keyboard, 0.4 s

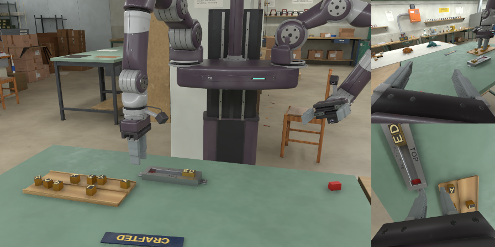R -138 380 858, 1 100 -1, -30 0 -95, 32. L 411 279 928, -63 7 -77, -72 31 62, 94. Base. Camera 1312, 0 31 95, 100 0 0

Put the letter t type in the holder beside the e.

R> a90 f4 s10 i6 e2 j18
